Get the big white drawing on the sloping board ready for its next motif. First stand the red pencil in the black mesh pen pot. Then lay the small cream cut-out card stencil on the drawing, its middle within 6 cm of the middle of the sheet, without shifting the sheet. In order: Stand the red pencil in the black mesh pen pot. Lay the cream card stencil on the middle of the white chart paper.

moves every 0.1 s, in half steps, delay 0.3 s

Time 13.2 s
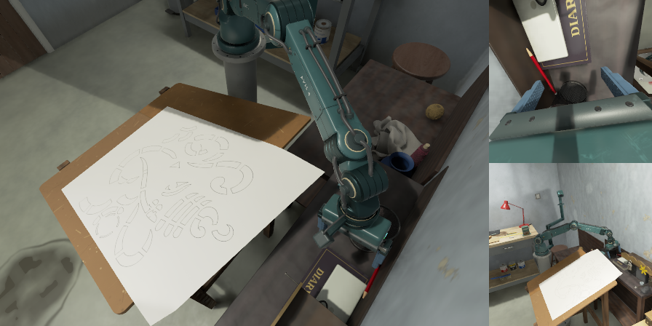C558 R548655292512598481425521563110

hold
hold
hold
hold
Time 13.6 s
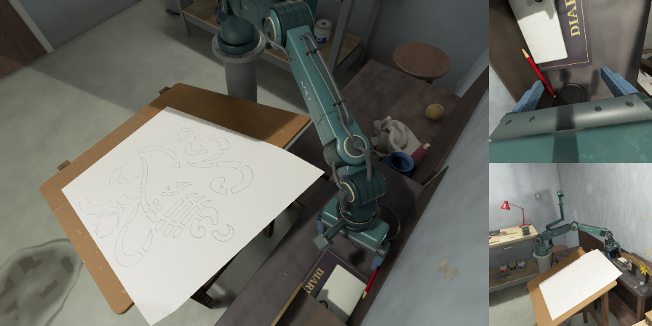C558 R548659291512598481425521562110

R500502500
R501506498
R502510496
R503510495
R504510496
R504512497
R504510497
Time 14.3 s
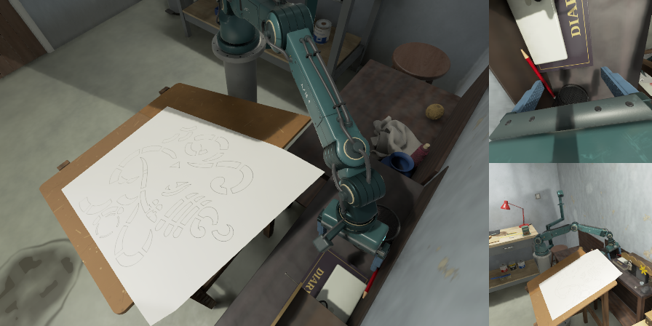C558 R548660291512598481425521562110

R504508496
R504508496
R503508499
hold
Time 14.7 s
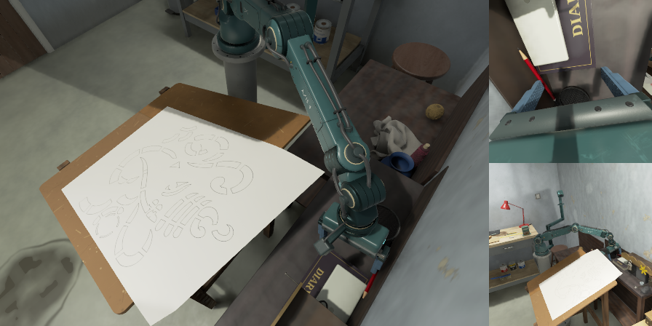C558 R549662290512598481425521562110

R501500498
hold
R501500498
hold
